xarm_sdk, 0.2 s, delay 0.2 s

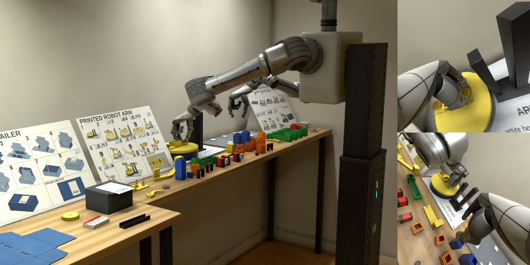R 528 -87 192, 0 0 -100, 89 45 0, 20, tips 14 25 134, 17 76 135, 7 47 80, -11 43 71. L 701 125 88, 1 0 -100, -98 -17 -1, 18, tips 16 -35 133, 25 -67 134, 6 -70 134, -11 -44 66. Base. Camera -758 2057 604, 57 -80 -20, -82 -58 0
right.set_servo_cartesian([528.2, -86.5, 191.9, -180.0, -0.1, 116.9])
right.set_gripper_position(162)
right.move_thumb(14.4, 25.4, 134.3)
right.move_index(16.7, 75.7, 135.4)
right.move_middle(6.7, 47.0, 80.0)
right.move_ring(-10.6, 43.4, 71.0)
left.set_servo_cartesian([700.7, 125.5, 88.3, -179.7, 0.1, -80.0])
left.set_gripper_position(144)
left.move_thumb(16.0, -34.6, 133.1)
left.move_index(25.3, -67.1, 134.3)
left.move_middle(6.2, -69.8, 134.5)
left.move_ring(-10.6, -43.7, 66.2)
base.move(0.0, 0.0, 0.0)

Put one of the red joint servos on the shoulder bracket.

right.set_servo_cartesian([528.4, -85.8, 191.9, -179.9, 0.0, 116.9])
right.move_thumb(14.2, 24.8, 134.3)
right.move_index(16.7, 76.0, 135.4)
right.move_middle(7.0, 47.1, 79.7)
right.move_ring(-10.6, 43.2, 70.5)
left.set_servo_cartesian([700.2, 128.9, 88.1, -179.9, 0.2, -125.8])
left.set_gripper_position(21)
left.move_thumb(16.0, -48.1, 129.1)
left.move_index(24.3, -61.6, 132.6)
left.move_middle(6.1, -62.9, 132.0)
left.move_ring(-10.6, -44.8, 61.8)
